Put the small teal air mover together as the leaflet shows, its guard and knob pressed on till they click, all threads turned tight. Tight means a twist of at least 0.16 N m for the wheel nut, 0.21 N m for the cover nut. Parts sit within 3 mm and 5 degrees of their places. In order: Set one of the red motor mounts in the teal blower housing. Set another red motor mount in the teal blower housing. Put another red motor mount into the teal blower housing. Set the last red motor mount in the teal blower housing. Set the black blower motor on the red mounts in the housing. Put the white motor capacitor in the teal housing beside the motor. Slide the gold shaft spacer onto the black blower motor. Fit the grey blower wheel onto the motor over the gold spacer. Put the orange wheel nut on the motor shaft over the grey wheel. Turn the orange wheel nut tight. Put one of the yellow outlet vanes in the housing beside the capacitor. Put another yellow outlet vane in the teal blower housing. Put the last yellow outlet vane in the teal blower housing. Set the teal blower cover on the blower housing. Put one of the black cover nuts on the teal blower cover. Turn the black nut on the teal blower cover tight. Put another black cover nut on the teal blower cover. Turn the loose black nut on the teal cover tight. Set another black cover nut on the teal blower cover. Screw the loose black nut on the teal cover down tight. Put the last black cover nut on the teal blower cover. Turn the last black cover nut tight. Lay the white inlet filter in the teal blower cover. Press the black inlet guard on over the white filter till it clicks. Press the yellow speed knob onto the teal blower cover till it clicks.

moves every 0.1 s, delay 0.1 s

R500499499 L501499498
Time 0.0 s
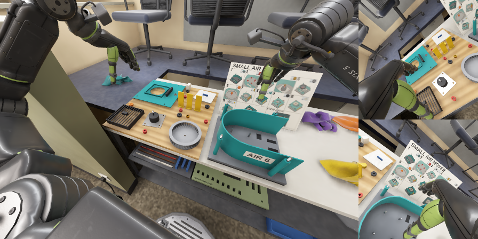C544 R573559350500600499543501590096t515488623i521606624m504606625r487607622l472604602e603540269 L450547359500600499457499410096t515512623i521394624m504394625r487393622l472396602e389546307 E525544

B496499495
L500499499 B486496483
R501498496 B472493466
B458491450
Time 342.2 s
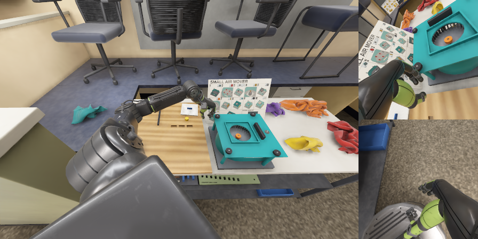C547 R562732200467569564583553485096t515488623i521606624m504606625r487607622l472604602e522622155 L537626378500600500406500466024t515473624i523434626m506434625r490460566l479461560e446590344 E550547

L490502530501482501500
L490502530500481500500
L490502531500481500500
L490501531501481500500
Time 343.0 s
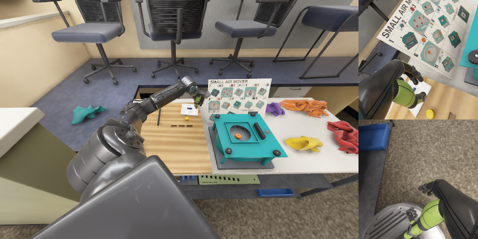C547 R562732200467570564583553485096t515488623i521606624m504606625r487607622l472604602e522622155 L527629407501600499441500419024t515473624i523434626m506434625r490460566l479461560e451591345 E550547

L491501530501481500500
L491501530501481500500
L491502529501482501500
L491505527501482501500
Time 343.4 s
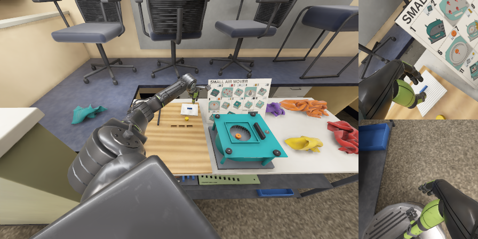C547 R562732200467570564583553485096t515488623i521606624m504606625r487607622l472604602e522622155 L523630418501600499463500407024t515473624i523434626m506434625r490460566l479461560e459591346 E550547

L493512523501484500500
L495524517501489500500
L497532511
L498530505
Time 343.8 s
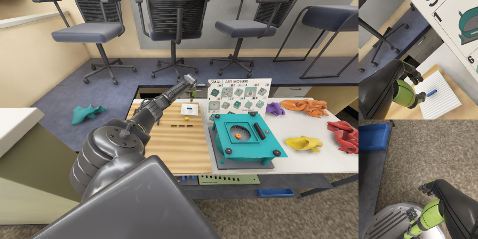C547 R562732200467570564583553485096t515488623i521606624m504606625r487607622l472604602e522622155 L520634430500600500487500401024t515473624i523434626m506434625r490460566l479461560e468591347 E550547

L500521500
L500509499
L500502499500499500500
hold
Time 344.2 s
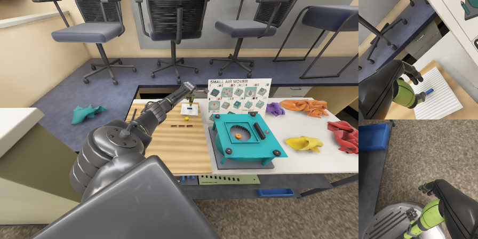C547 R562732200467570564583553485096t515488623i521606624m504606625r487607622l472604602e522622155 L519646432500600500489500401024t515473624i523434626m506434625r490460566l479461560e471593346 E550547

hold
hold
L500498499
L500497498
hold
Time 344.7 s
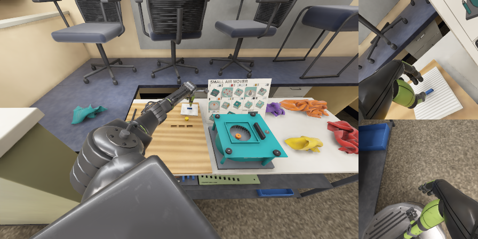C547 R562732200467570564583553485096t515488623i521606624m504606625r487607622l472604602e522622155 L519646432500600500490500401024t515473624i523434626m506434625r490460566l479461560e471592346 E550547

hold
hold
L498508498
L496517497501500501500
L497520497
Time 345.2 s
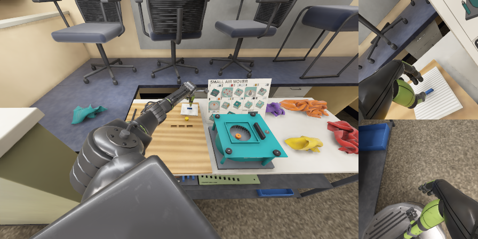C547 R562732200467569564583553485096t515488623i521606624m504606625r487607622l472604602e522622155 L518647431500600500490500401024t515473624i523434626m506434625r490460566l479461560e471593345 E550547

L499517498t500495500i500507499m500504500
L500513499
L500509499m500504500
L500504499t500496500i500504500m500504500
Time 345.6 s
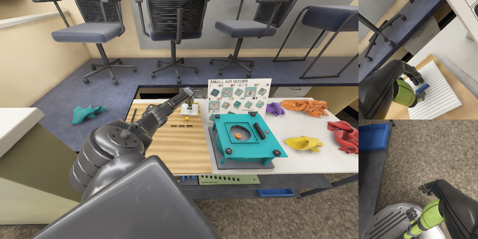C547 R562732200467570564583553485096t515488623i521606624m504606625r487607622l472604602e522622155 L518654431499600500490500401019t515471624i524437625m506435625r490460566l479461560e472595344 E550547

Lt500496500i500504500m500504500
Lt500496500m500504500
Lt500496500i500504500m500504500
Lt500496500i500504500m500504500
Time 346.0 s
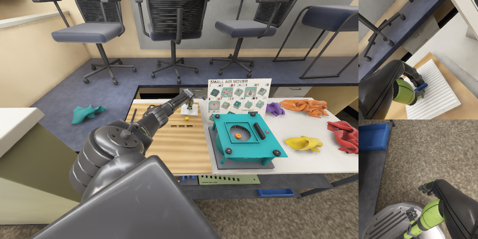C547 R562732200467570564583553485096t515488623i521606624m504606625r487607622l472604602e522622155 L517656431499600501490500401008t515465624i524444625m506441625r490460566l479461560e473595344 E550547

Lt500496500i500505500m500504500
Lt500501500i500499500m500505500
Lm500505500
Lt501492497i499505498m500502498l500500499
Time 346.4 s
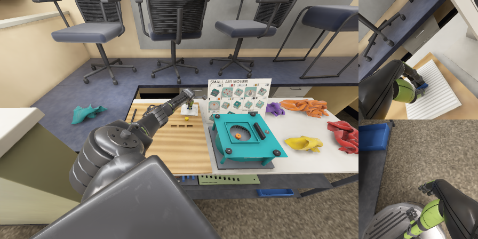C547 R562732200467569564583553485096t515488623i521606624m504606625r487607622l472604602e522622155 L517656431499600501490501401003t515463625i524445626m507445625r490460566l479461560e473595344 E550547

Lt501483494i498509497m499504497r500500497l500500497
Lt502477492i498511497m499506496l501500497
Lt502480493r500500497
Li498510496r500500497l501499497
